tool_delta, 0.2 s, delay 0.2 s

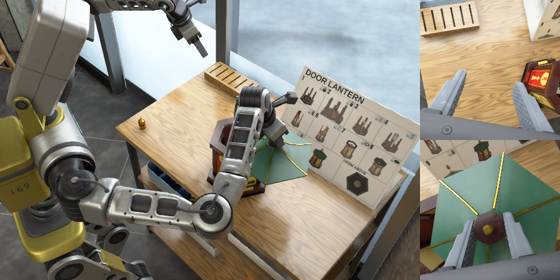R 167 849 777, 35 91 24, 57 0 -82, 35. L -42 780 1109, 39 91 16, 37 0 -93, 61. Base. Camera 1133, -1 74 67, 100 1 0

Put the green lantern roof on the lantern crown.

R492398495501500500465 L500500500 B500500500
